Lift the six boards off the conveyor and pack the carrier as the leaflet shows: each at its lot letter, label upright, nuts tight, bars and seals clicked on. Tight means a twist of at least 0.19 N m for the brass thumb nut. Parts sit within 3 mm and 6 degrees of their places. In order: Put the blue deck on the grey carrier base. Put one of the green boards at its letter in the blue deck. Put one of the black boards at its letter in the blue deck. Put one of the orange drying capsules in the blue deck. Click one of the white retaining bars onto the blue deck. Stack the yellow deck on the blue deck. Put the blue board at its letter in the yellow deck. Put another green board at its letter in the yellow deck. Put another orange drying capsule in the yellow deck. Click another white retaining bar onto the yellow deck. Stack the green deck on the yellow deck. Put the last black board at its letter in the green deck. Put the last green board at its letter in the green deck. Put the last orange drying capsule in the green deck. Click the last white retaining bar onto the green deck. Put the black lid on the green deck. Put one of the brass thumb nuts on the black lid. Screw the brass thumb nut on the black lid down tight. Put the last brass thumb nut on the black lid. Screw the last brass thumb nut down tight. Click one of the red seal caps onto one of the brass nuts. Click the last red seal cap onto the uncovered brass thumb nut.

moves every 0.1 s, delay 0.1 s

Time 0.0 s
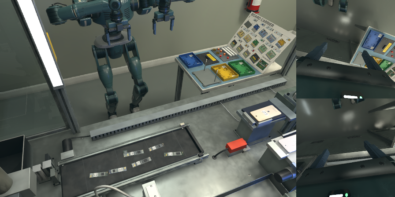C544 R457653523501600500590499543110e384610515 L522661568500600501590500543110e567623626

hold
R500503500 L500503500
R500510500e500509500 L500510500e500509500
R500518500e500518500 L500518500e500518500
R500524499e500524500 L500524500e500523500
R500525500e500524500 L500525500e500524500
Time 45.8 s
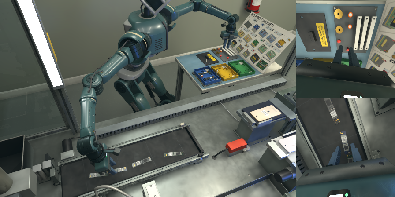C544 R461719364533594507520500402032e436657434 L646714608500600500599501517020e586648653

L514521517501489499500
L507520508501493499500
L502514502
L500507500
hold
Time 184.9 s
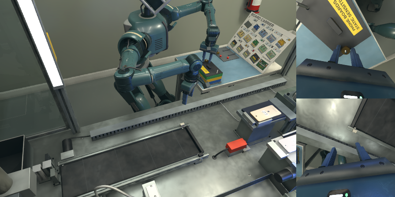C544 R548687441500600500446500416060e475640422 L598710557500600501415500553028e598640630

hold
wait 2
L500500500500524500500e500498499
L500500500500547500500
L500500500500557500500
L500500500500557500500e500501499
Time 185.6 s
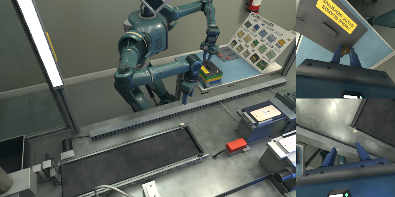C544 R548687441500600500446500416060e475640422 L598710557500600501437499578025e598639630

L500500500500556500500
L500500499500556500500
L500500499500557500500e500499501
L500500499500557500500
L500500499500557500500
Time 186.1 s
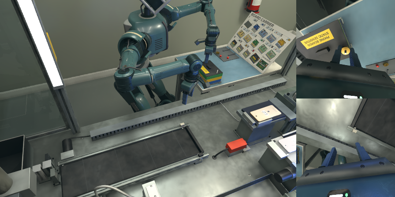C544 R548687441500600499446500416060e475641422 L598710557500600501535499594025e598640630

L500500499500557500500e500500501
L500500499499557500500
L500500499499557500500
L500500499500557500500e501502499
L500500499500556500500
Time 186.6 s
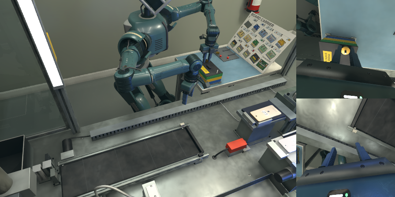C544 R548687441500600500446500416060e475641422 L598710557500600501599500516025e598641631

L500500499500556500500e500498500
L500500499500557500500
L500500499500557500500
L499500499499557500500
L499500499500557500500e500499501
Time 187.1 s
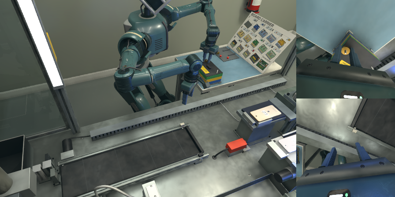C544 R548687441500600500446500416060e475641422 L598710557500600501572501431025e598641631

L499500499500557500500
L499500499500557500500
L499500499500557500500e500500501
L499500499500557500500
L499500500500557500500
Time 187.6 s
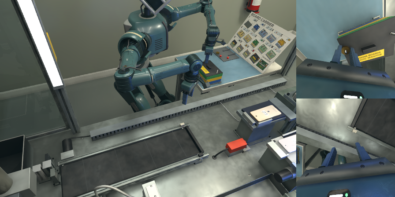C544 R548687441500600500446500416060e475641422 L598710557500600501466501406025e598642631

L499500500500557500500
L499500500500553500510e500500499
L500500500500533500507
L500500500500512500500
L500500500500502500500
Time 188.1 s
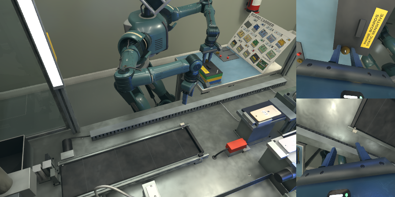C544 R548687441500600500446500416060e475640422 L598710557500600500405500469032e598642631

L500500500500496500500
L500500500500477500500
L500500500500456500500
L500500500500446500500e500498499
L500500500500443500500
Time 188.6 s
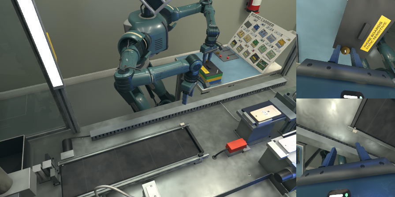C544 R548687441500600500446500416060e475641422 L598710557500600500419500442032e598643631

L500500500500443500500
L500500500500443501500e500498500
L500500500500443501500
L500500500500444500500
L500501500500443500500e500499499
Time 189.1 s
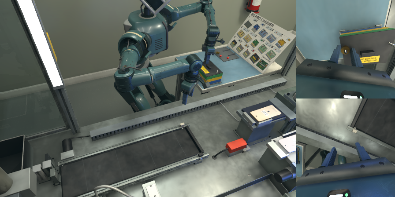C544 R548687441500600500446500416060e475640422 L598710557500600500509500400032e598642631

L500500500500444500500
L500499500500443500500
L500500500500443500500e500499498
L500500500500444500500
L500500500500443501500
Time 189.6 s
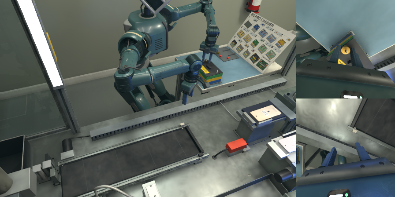C544 R548687441500600500446500416060e475640422 L598710557500600500590500457032e598642631

L500500500500443501500e500498499
L500501500500442500500
L500500500500443500500
L500500500500444500500e500499499
L500500500500444500500
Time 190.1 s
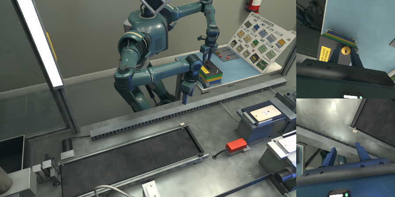C544 R548687441500600500446500416060e475640422 L598711557500600501582500557032e598641631

L500500500500444500500e500497499
L500500500500443500500
L500500500500443500500
L500500500500443500500e500499500
L500499500499443500500
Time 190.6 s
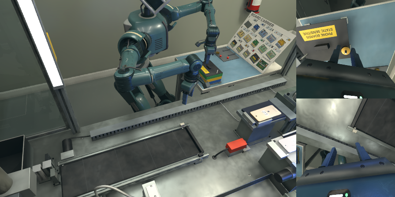C544 R548687441500600500446500416060e475640422 L598711557500600501493499600032e598641630

L500500500499443500500e499497499
L500501500500448500500
L500500500500467500500
L500499500500488500500
hold
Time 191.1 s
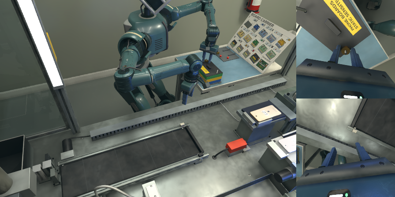C544 R548687441500600500446500416060e475641422 L598711557500600501417500556032e598640630

L500500500500500500489
hold
hold
hold
hold
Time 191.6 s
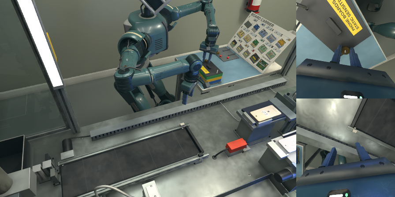C544 R548687441500600500446500416060e475641422 L598710557500600501416500554025e598640630

hold
L500500500500523500500
L500500500500546500500e500500500
L500500500500557500500
L500500500500557500500
L500500500500557500500e500500499
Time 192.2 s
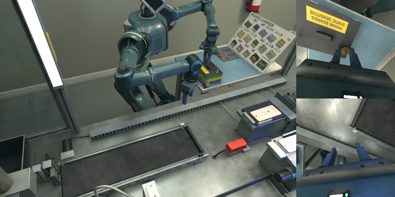C544 R548687441500600500446500416060e475640422 L598710557500600500455500589025e598640631

L500500499500557500500
L500500499500556500500
L500500499500557500500e500500500
L500500499500557500500
L500500499500557500500
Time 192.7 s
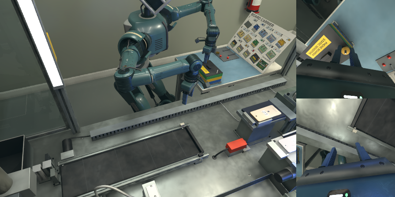C544 R548687441500600500446500416060e475641422 L598711557500600501563500578025e598640631

L500500499500556499500e501502499
L500500499500557499500
L500500499500557500500e500498501
L500500499500558500500
L500500499500557500500
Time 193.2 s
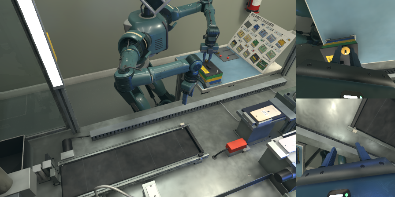C544 R548687441500600500446500416060e475640422 L598711557500600501599500486025e598641631

L500500499499557500500
L500500499499557500500e500501499
L500500499500557500500
L499500499500557500500
L499500499500557500500e500500500
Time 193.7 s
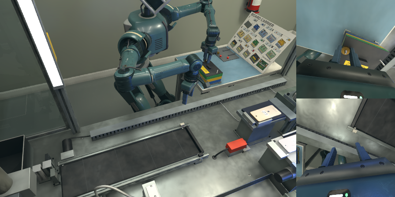C544 R548687441500600499446500416060e475640422 L598711557500600501537501407025e598642631

L499500499500556500500
L499500499500557500500
L499500499500557500500e500499501
L499500499500557500500
L499500500500557500500
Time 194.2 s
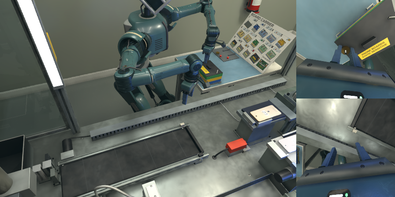C544 R548687441500600500446500416060e475641422 L598711557500600501439501421025e598642631

L500500500500553500510e500501500
L500500500500534500507
L500500500500513500500
hold
L500500500500496500500
